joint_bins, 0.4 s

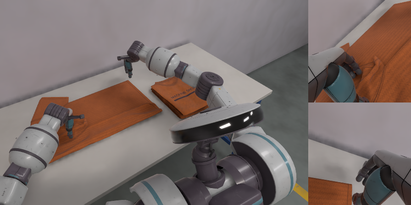R joints 123 20 -78 54 54 -71 48, 1065 -139 889, 0 1 -100, 98 -21 0, 32, tips 21 32 153, 30 84 155, 6 84 155. L joints 102 62 -63 107 62 -66 32, 797 311 837, 1 0 -100, -98 21 -1, 66, tips 21 -15 153, 30 -101 155, 5 -101 155. Torso joints 279. Base. Camera -146 378 1792, 65 -38 -66, -48 -88 4

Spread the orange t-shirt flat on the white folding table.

128 128 128 128 128 128 128 68 128 128 128 128 128 128 128 128 128 127 128 128 128 127 129 128 141 128 128 128 128 128 128 128 128 128 128 128 128 128
